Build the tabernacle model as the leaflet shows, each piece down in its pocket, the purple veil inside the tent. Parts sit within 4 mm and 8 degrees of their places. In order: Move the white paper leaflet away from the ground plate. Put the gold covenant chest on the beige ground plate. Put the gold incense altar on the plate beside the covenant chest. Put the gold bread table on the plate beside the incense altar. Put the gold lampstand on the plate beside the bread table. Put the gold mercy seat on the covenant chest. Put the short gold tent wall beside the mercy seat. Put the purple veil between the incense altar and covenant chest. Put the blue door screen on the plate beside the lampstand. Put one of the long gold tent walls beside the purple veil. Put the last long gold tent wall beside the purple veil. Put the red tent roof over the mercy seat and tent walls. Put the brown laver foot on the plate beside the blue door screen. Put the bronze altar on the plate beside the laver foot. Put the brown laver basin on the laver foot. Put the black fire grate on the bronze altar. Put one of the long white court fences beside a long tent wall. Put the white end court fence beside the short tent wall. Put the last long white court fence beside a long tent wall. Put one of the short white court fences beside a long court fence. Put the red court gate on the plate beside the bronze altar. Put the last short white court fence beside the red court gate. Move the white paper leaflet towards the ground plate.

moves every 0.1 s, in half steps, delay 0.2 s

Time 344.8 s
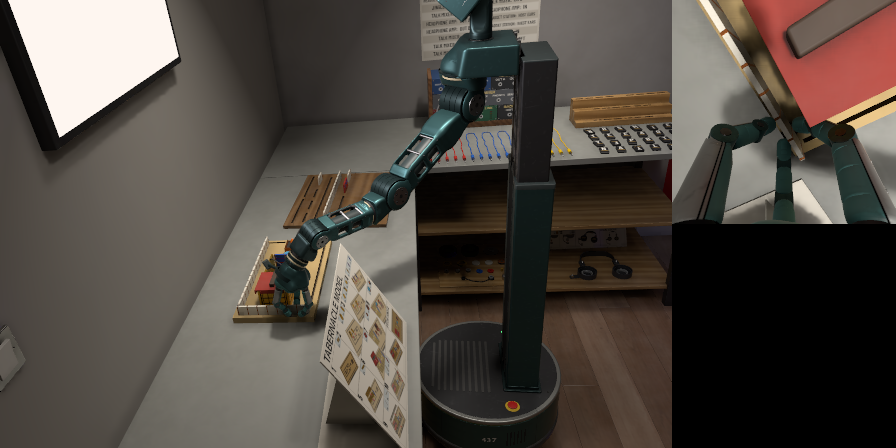C528 R442736565491599507591505542023t500480653i517510652m483510653e515674608

R501466502
R500458504
R500446518499506498500
R502440537499512498500
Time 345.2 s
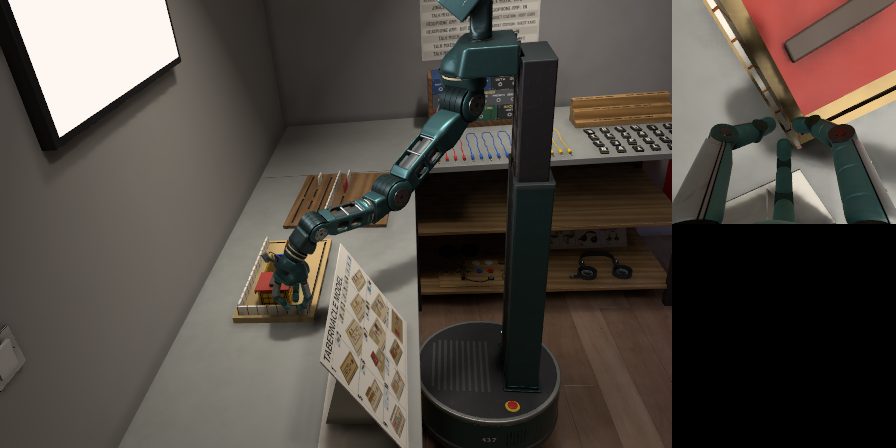C528 R442730565491599507591505542023t500480653i517510652m483510653e516675608

R503444565499518498500
R506452590498524496500
R507466603500528496500
R507478607500528496500
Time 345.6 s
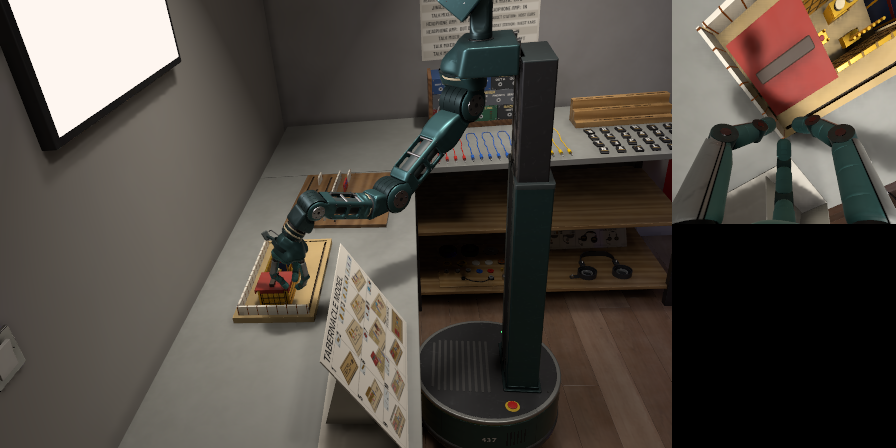C528 R442718576493600507594505533023t500480653i517510652m483510653e516678612

R508486609498528496500
R508490609499528498500
R508494609501528497500
R509496611501528497500
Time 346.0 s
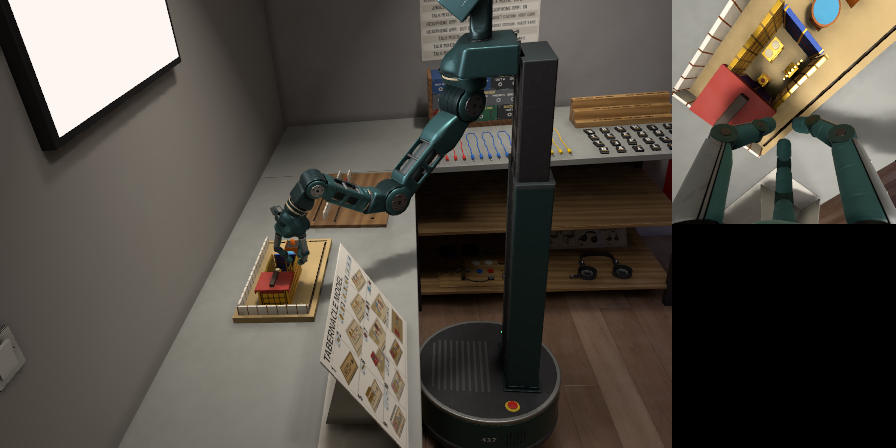C528 R444713599496600506599504512023t500480653i517510652m483510653e516685622

R511498610499528498500
R512498608499528498500
R512498608499526498500
R513500609501526497500
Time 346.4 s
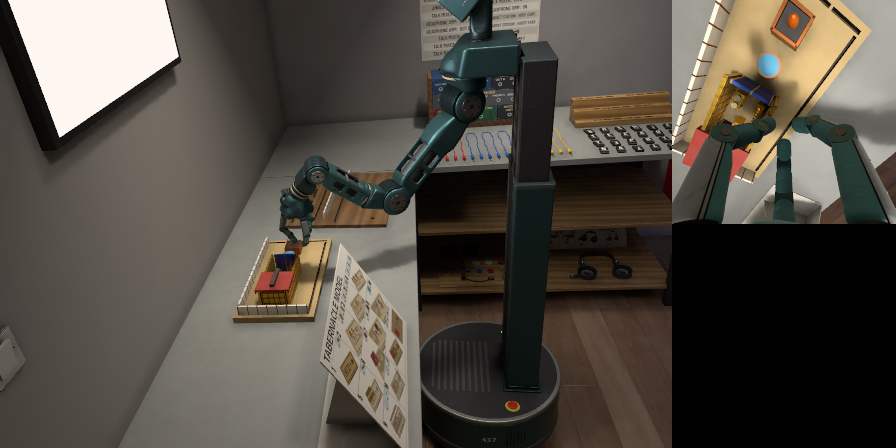C528 R446712622498600505600503491023t500480653i517510652m483510653e518691633

R511502610502528499500
R512504608500528500500
R512504608498528501500
R514504607499528498500
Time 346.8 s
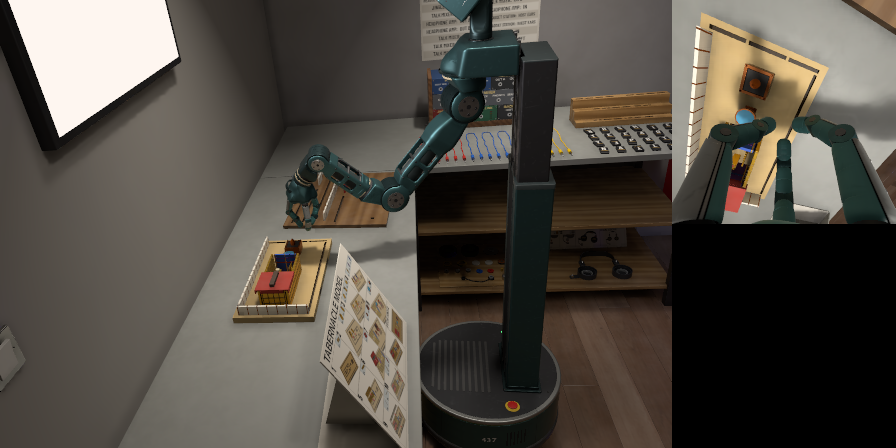C528 R449712646500600505596502471023t500480653i517510652m483510653e518694643

R514504608499528498500
R514504608500528500500
R514504607500528500500
R515504606500528500500
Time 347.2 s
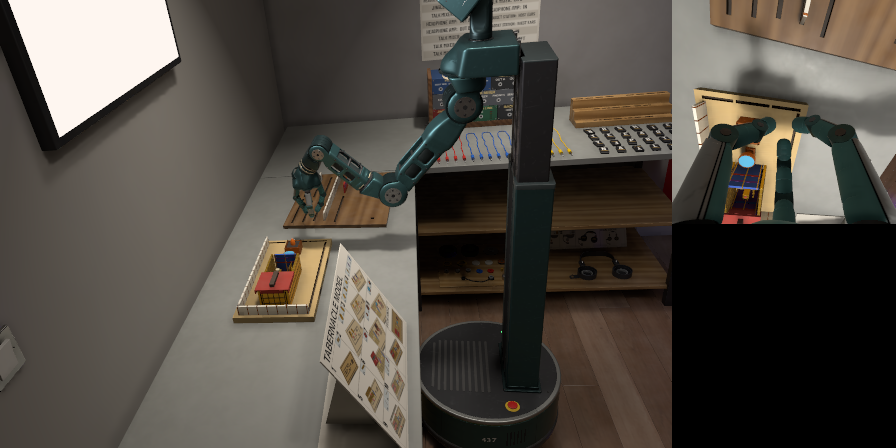C528 R452713670501600503587501451023t500480653i517510652m483510653e519695654

R516506608500528500500
R516508608500528500500
R514508607501526502500
R514508607501526502500
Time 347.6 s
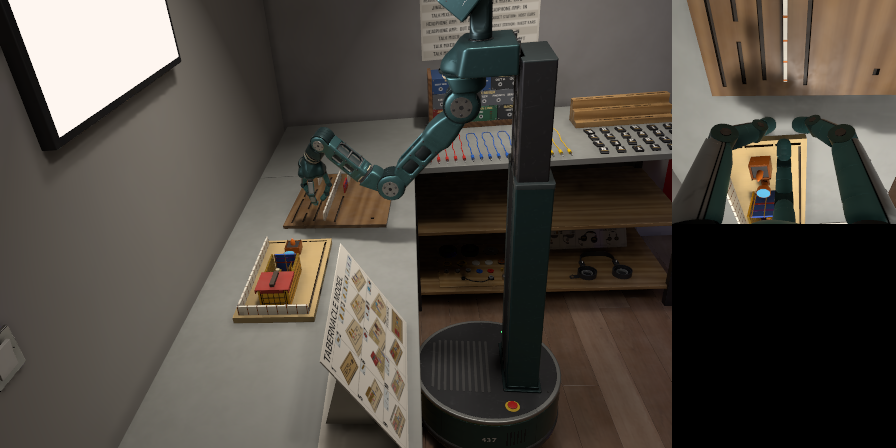C528 R455714693502600502575500434023t500480653i517510652m483510653e520694665

R516510608498526501500
R518514607498528501500
R517516605501528502500
R517518605501526502500
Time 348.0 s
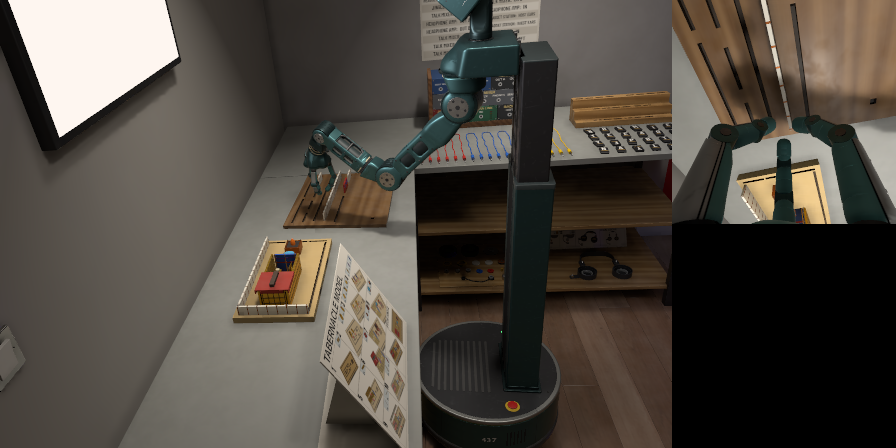C528 R459716716501600500561500420023t500480653i517510652m483510653e521692676

R516524603501526502500
R516532599501524502500
R513536574501520502500
R507534548501514502500
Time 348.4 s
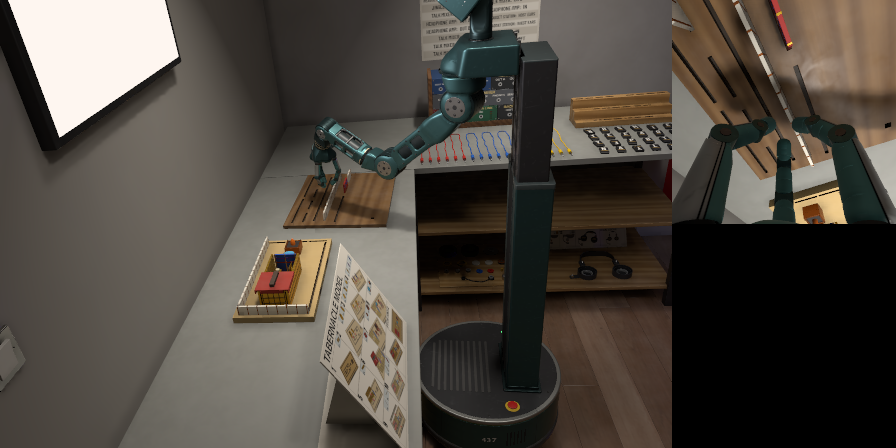C528 R463721739501600500543499410023t500480653i517510652m483510653e521686687

R503528525
R502518508
R500510500
R500504500500500500500
